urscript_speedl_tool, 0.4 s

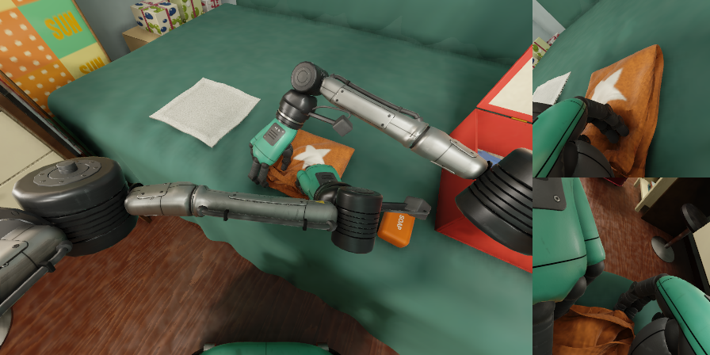R 19 416 290, 5 100 5, -79 7 -61, 49, tips 15 15 125, 24 78 126, 6 79 125, -10 41 66, -21 39 60. L 116 416 226, -1 99 12, 4 12 -99, 49, tips 15 -15 124, 24 -79 125, 6 -79 125, -10 -40 66, -21 -40 59. Base. Head 0 27. Camera 435, 0 83 56, 100 0 0

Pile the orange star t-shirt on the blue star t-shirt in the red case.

speedl(in_tool([0.000, -0.006, 0.001, 0.00, 0.00, 0.00]), a=5) # right
rq_move(253) # right
set_thumb([0.005, 0.071, -0.019]) # right
set_index([-0.003, -0.040, -0.005]) # right
set_middle([0.000, -0.038, -0.008]) # right
set_ring([0.000, 0.000, -0.009]) # right
set_little([0.001, 0.001, -0.008]) # right
speedl(in_tool([0.000, -0.005, 0.002, 0.00, 0.00, 0.00]), a=5) # left
rq_move(247) # left
set_thumb([0.003, -0.069, -0.018]) # left
set_index([-0.003, 0.038, -0.007]) # left
set_middle([0.000, 0.036, -0.011]) # left
set_ring([0.000, 0.001, -0.010]) # left
set_little([0.001, 0.000, -0.007]) # left
set_base([0.000, 0.000, 0.000])
set_head([0.00, 0.00])
